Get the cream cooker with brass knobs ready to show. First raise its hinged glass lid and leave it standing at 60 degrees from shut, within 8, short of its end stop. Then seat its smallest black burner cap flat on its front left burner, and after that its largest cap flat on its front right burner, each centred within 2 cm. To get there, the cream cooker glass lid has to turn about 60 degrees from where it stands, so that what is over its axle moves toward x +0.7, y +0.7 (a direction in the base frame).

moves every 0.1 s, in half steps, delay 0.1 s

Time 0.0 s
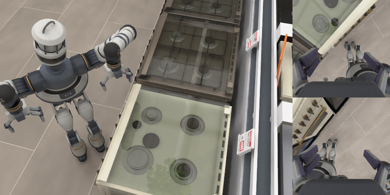C554 R370757400500600500413500451120e312728421 L465757455500600500413500451120e478729515

hold
L497510497500504494500
L496524493503508481500
L493536490504514470500
L490540486503516466500
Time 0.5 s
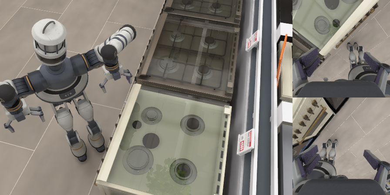C554 R370757400500600500413500451120e312728421 L464760454508600501412508454120e477728514

L490542486503516466500
L490542486504516463500
L489542484504516463500e480490474
L487542485504518463500e479490471
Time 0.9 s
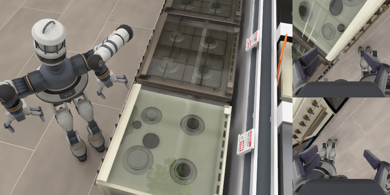C554 R370757400500600500413500451120e312728421 L462769451533594502412531465120e473725511

L489544484503518466500e482496466
L490542486503518466500e484500459
L490544486503516466500e483504453
L489542484504516463500e472498452
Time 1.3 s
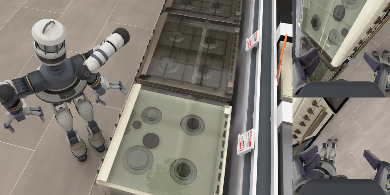C554 R370757400500600500413500451120e312728421 L460778448557582499420556477120e469724501

L489544484504518463500e463496450
L487542485505518465500
L488542487503518466500
L489542484503516466500
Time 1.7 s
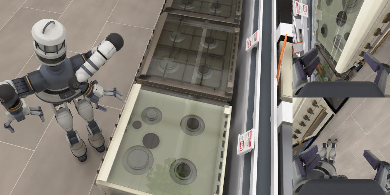C554 R370757400500600500413500451120e312728421 L458786445574567494433573487120e463724493

L491542484503516466500
L492542486505518465500
L494544487504518463500
L498544486504518463500
